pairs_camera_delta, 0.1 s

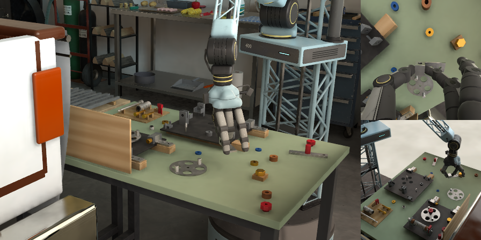R 140 53 1676, 5 94 33, 29 30 -91, 18, tips 0 -25 175, 30 97 176, 0 17 177, -30 95 176. Base. Camera 674, 2 -95 -32

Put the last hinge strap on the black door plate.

position x=+6 y=-13 z=+32 rotation rx=+1.0 ry=-7.5 rz=-4.1 grip=-15 thumb thumb_x=+0 thumb_y=+18 thumb_z=-7 index index_x=+0 index_y=+0 index_z=+0 middle middle_x=+0 middle_y=-27 middle_z=-13 ring ring_x=+0 ring_y=+0 ring_z=+0 | base forward=+0 left=+0 turn_left=+0.0
